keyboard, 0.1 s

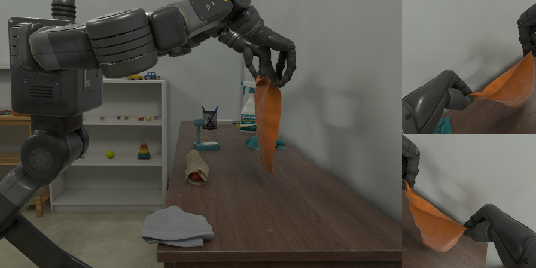R 189 16 814, 15 98 14, 97 -18 16, 0, tips 14 42 125, 24 49 125, 4 48 126, -13 47 121, -27 49 109. L 181 13 1011, 17 98 -13, -98 18 9, 0, tips 14 -42 124, 17 -53 126, 3 -48 125, -13 -47 122, -27 -49 110. Base. Camera 1108, 0 18 98, 100 -1 0

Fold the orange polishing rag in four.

R> s1
